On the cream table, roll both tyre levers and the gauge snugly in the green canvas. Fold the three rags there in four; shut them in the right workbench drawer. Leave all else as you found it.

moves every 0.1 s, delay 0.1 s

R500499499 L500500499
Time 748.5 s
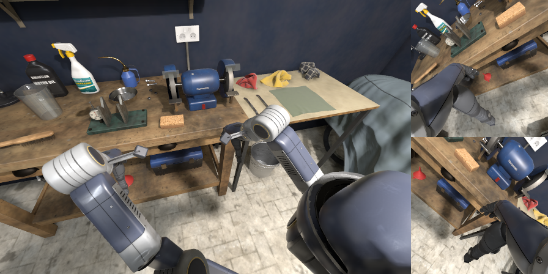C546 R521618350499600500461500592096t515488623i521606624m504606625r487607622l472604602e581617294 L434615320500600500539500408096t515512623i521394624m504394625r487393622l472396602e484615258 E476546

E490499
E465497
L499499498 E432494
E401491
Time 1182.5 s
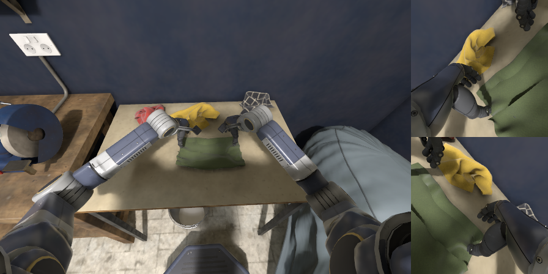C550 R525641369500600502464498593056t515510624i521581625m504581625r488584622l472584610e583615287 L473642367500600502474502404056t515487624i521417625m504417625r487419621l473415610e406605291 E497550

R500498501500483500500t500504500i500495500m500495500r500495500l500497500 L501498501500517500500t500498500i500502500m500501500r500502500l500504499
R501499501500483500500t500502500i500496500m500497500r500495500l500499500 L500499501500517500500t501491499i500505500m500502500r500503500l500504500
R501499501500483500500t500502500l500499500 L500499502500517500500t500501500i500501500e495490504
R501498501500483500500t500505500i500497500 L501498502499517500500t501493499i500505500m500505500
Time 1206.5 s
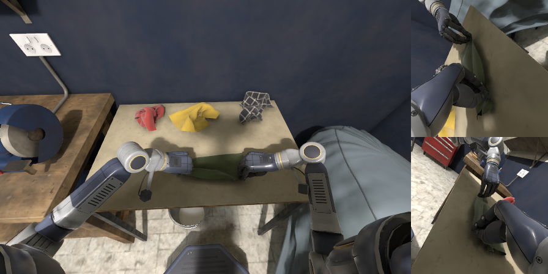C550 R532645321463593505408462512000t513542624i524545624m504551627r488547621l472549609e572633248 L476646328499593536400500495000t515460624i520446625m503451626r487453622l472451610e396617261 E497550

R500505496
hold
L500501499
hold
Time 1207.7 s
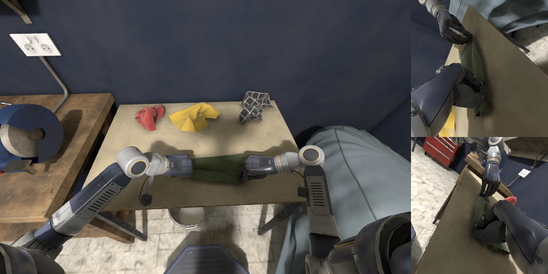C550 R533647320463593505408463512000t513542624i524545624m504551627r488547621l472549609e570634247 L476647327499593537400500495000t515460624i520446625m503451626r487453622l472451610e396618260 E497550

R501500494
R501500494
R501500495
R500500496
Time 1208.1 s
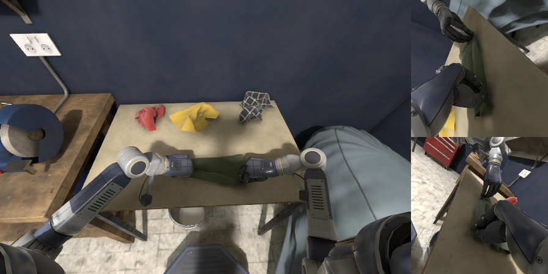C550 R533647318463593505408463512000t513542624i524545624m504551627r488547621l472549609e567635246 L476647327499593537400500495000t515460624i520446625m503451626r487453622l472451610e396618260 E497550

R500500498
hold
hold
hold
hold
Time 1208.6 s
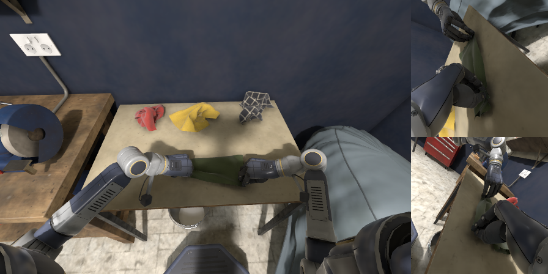C550 R533647318463593505408463512000t513542624i524545624m504551627r488547621l472549609e567635245 L476647327499593537400500495000t515460624i520446625m503451626r487453622l472451610e396618260 E497550

R501500499
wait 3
Rt504518493i496493497m501492496r500502501l500502500 Lt502482492i500509496m501506496r500498500l500498500
Rt503503497i498504500m500504498r499509501l498510501 Lt501496497i500499499m501495499r499489501l498490501
Rt503486500i499518502m500518500r499519501l499521501 Lt500512500i500487500m501486500r500480501l499477501
Rt503480501i500523502m500518498r500521500l501523500 Lt500518501i500483500m501483500r500476501l501480500
Rt504479501i499523500m500516499l502515499 L500499499501500500500t500519501i500484500m501485499r501485499l501488499
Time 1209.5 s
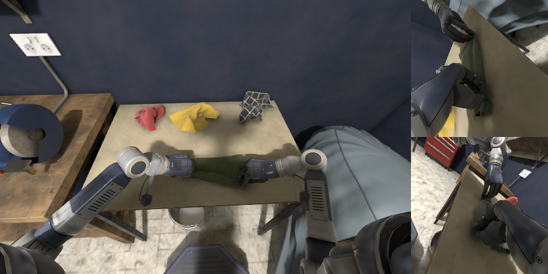C550 R533647318463593505408463512006t514536623i522554626m504561627r487560622l470563610e567635245 L476648327498593537400500495008t515464623i521439625m504442626r487439623l470436611e396618260 E497550

Rt501489501i499513499m500507499r501508499 Lt500510500i500492500m500489499l502494499
Rt500496500m500502500 Lt500503500i500498500
Ri500500499l500501500 Lm500497500
Ri500499500
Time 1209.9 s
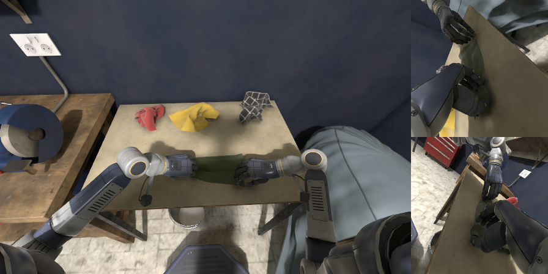C550 R533647318463593505408463512034t515523624i521572625m504572626r488572621l472573609e567635245 L476647327499593538400500495035t515478624i521428625m504428625r488428622l473426610e396618259 E497550

hold
Rt500498500
hold
hold
hold
Rt500498501
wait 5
Rt500497500
hold
L501500500
hold
hold
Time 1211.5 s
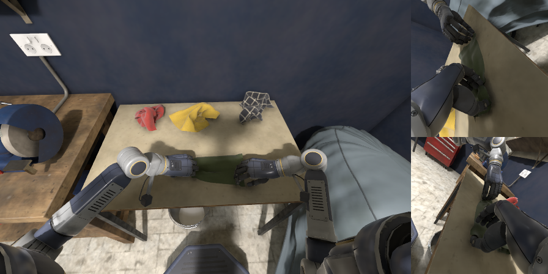C550 R533647318463593505408463512033t515523624i521571625m504571626r488572621l472574609e567635245 L476648328499593538400500495035t515478624i521428625m504428625r488428621l473426610e396618260 E497550

hold
R507498499t500497501 L498492497
R513495499 L496485494
R516494498t500499500 L495482493
R514494498t500502500 L496483495499499500500
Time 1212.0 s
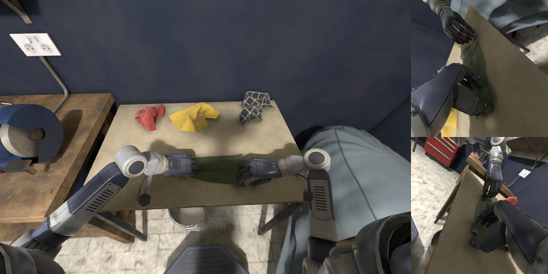C550 R537646317463593505408463512036t515520625i521571625m504571626r488572621l472574609e570634246 L475643326499593538400501495035t515478624i521428625m504428625r488428621l473426610e395617259 E497550

R509493502499505499500 L495487500497494499500
R504493505499509497500t500502500 L495492503495489498500
R502492506499511497500 L495493505495486497500
R502491506499512497500 L495494506495485497500
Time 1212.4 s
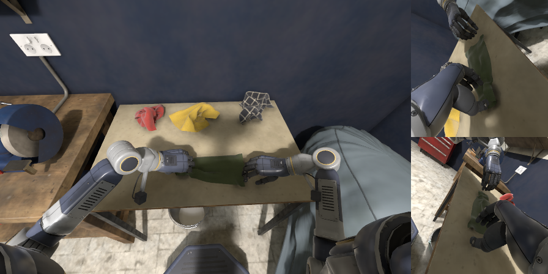C550 R541643319466594507409466522034t515522625i521571625m504571626r488572621l472574609e569634245 L472638327496595532402502481035t515478624i521428625m504428625r488428621l473426610e395617261 E497550

R502492505498512497500 L495494506494486497500
R502492506498511497500e500500498 L494494506494486497500
R501492506499511497500e501500499 L494494506494486497500
R501492506499511497500 L494494506495486497500
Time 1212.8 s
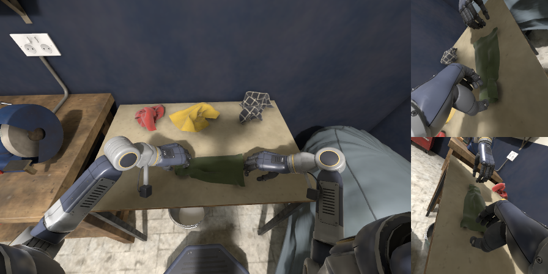C550 R542640322471595510412470537034t515522625i521571625m504571626r488572621l472574609e568635245 L470636329495597523407504462035t515478624i521428625m504428625r488428621l473426610e397618262 E497550

R501492505499511497500 L494494506495486497500
R502492506499511496500 L495494505494486497500
R502492506499512497500 L494494505494486498500e500497508
R502492506499512497500 L494494506495486498500e500496508
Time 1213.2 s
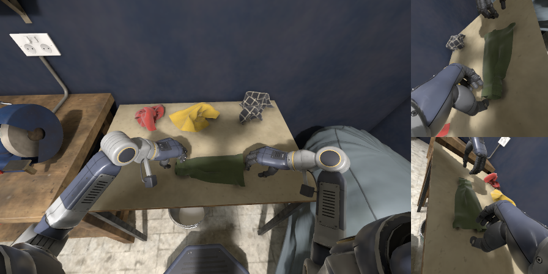C550 R543636325478597512418475552034t515522625i521571625m504571626r488572621l472574609e568635245 L468634332496599513418504443035t515478624i521428625m504428625r488428621l473426610e398618265 E497550

R502492506498511497500 L494494506495486497500
R502492506498511497500 L494494505494486497500
R502492506499511497500 L494494506494486497500
R501493506499512497500 L495495506495486497500
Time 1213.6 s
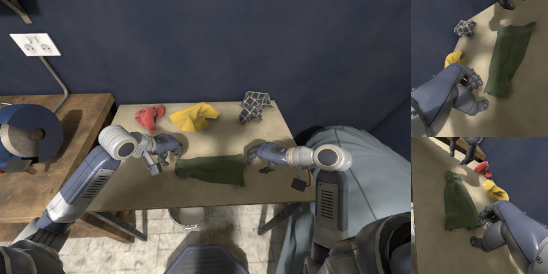C550 R544633328484598512428480566034t515522625i521571625m504571626r488572621l472574609e569634246 L465631334498600503432501427035t515478624i521428625m504428625r488428621l473426610e399617268 E497550

R499496507498513497500 L497497504497485498500
R497498509497514498500 L499500502499485500500
R497500510497515498500 L501501501500485500500
R497501510497515498500 L502501502501485500500
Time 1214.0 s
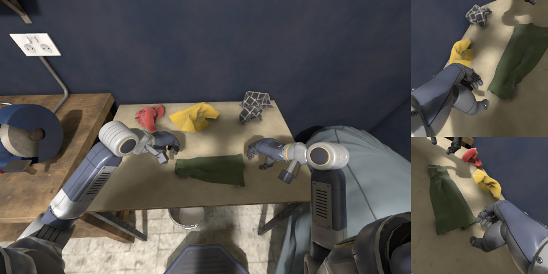C550 R544632332490599511442486580034t515522625i521571625m504571626r488572621l472574609e570634249 L464631336500600499450499413035t515478624i521428625m504428625r488428621l473426610e401618269 E497550

R496500510497515498500 L501502502500485500500
R496500509497515498500 L501502502500485500500e505501506
R497500509497515498500 L501501502500485501500
R497500510497515498500 L501501502500485501500
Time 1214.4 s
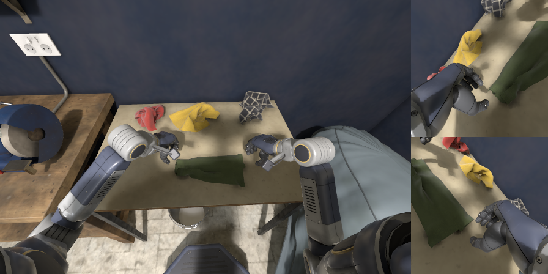C550 R542632336495600507462492592034t515522625i521571625m504571626r488572621l472574609e573633254 L465631337500600499472500404035t515478624i521428625m504428625r488428621l473426610e404619271 E497550

R497501510497516499500 L501502502500485500500
R497501510497516499500 L501502501500485500500
R496500510497515498500e509492522 L500501502500485500500
R496499509497514498500 L500501502500486500500
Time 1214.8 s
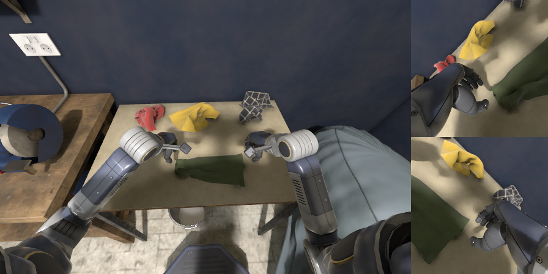C550 R541633341498600502485497599034t515522625i521571625m504571626r488572621l472574609e576630262 L465632338500600499495499400035t515478624i521428625m504428625r488428621l473426610e408620274 E497550

R498500505498509499500 L501501501500491500500
L501500499
hold
hold
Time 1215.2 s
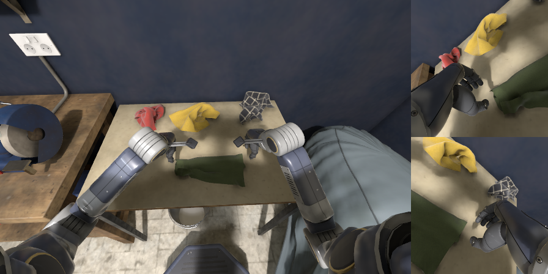C550 R540633343500600500495500600034t515522625i521571625m504571626r488572621l472574609e576629266 L465633339501600499506499400035t515478624i521428625m504428625r488428621l473426610e410621275 E497550

hold
hold
L505501496495501500500t500505500i500496500m500496500r500495500l500495500
L511502491490501500500t500513500i500487500m500487500r500487500l500487500
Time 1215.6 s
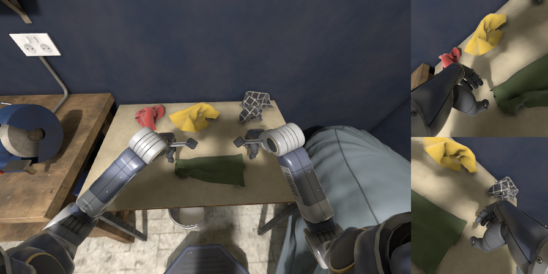C550 R540633343500600500495500600034t515522625i521571625m504571626r488572621l472574609e576629266 L467633338501600494505494400039t515480624i521426625m504426625r488425622l473423610e410620277 E497550

L514503490488500500500t500515500i500485500m500485500r500486500
L514503490488500500500r500489500
L514503490488500499500l500497500
L513503490488500499500l500497499
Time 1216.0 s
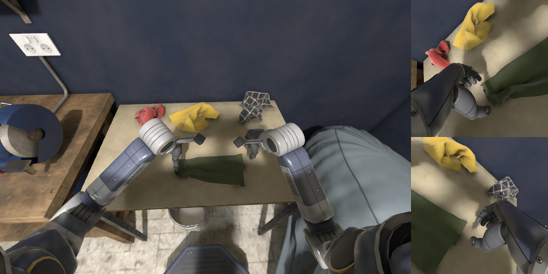C550 R540633343500600500495500600034t515522625i521571625m504571626r488572621l472574609e576629265 L473635333501597476505476403065t515493624i521413625m504413625r488412622l472412610e415618284 E497550

L513503490487500499500t500501500
L512505491488500500500
L508515493493500500500l500499500e504501501
L503523495
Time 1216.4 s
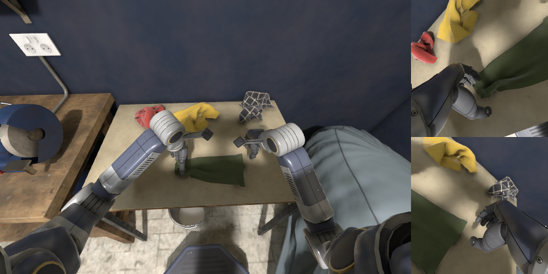C550 R540633343500600500495500600034t515522625i521571625m504571626r488572621l472574609e576629265 L477638329501593463505463407066t515494624i521413625m504413625r488412622l472410609e419617287 E497550

L500517497
hold
hold
hold
L500500494
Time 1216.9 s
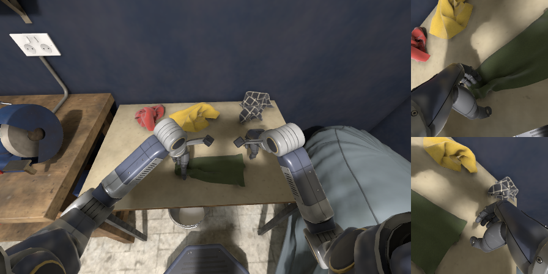C550 R540633343500600500495500600034t515522625i521571625m504571626r488572621l472574609e576629265 L477642329501593463505463407066t515494624i521413625m504413625r488412622l472410609e419619285 E497550

L500500489
L500501487
L500502487
L500502488
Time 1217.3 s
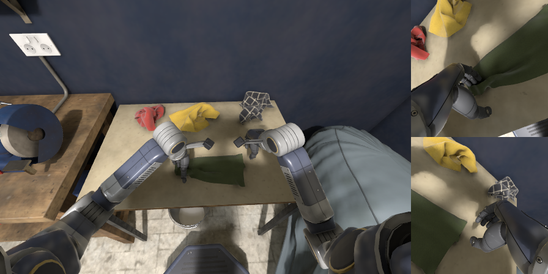C550 R540633343500600500495500600034t515522625i521571625m504571626r488572621l472574609e576629265 L477643324501593463505463407066t515494624i521413625m504413625r488412622l472410609e419621282 E497550

L501503488
L501504488
L501503487
L501502486
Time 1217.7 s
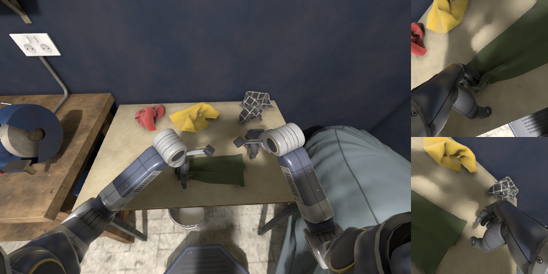C550 R540633343500600500495500600034t515522625i521571625m504571626r488572621l472574609e576629265 L478644320501593463505463407066t515494624i521413625m504413625r488412622l472410609e419624278 E497550

L501501485
L501500484e498503493
L501500484
L501500484
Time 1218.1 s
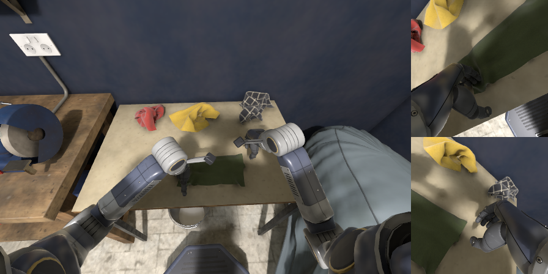C550 R540633343500600500495500600034t515522625i521571625m504571626r488572621l472574609e576629265 L478645313501593463505463407066t515494624i521413625m504413625r488412622l472410609e419625274 E497550

L501500484
L501500484
L501500485
L501499490
